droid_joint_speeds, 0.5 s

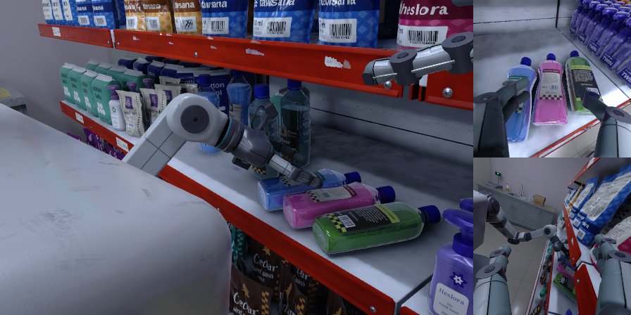R joints 46 54 5 138 127 -64 56, 404 -121 391, 8 98 -16, 93 -1 37, 126, tips 0 -75 146, 12 74 147, -12 74 147. L joints 27 26 -3 118 -132 75 -99, 609 160 107, 70 -47 -54, -54 -84 3, 75, tips 0 49 146, 12 -43 147, -12 -43 147. Torso joints 223. Camera 58 -257 422, 63 68 -38, 72 -69 -6

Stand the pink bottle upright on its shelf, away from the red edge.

[0.00, 0.00, 0.00, 0.00, 0.00, 0.00, 0.00, 0.00, 0.000, 0.000, 0.000, 0.000, 0.000, 0.000, 0.000, 0.000, 0.000, 0.12, -0.03, -0.12, -0.09, -0.12, 0.03, 0.04, 0.42, 0.000, -0.001, 0.001, 0.000, 0.000, 0.000, 0.000, 0.000, 0.000, 0.000]
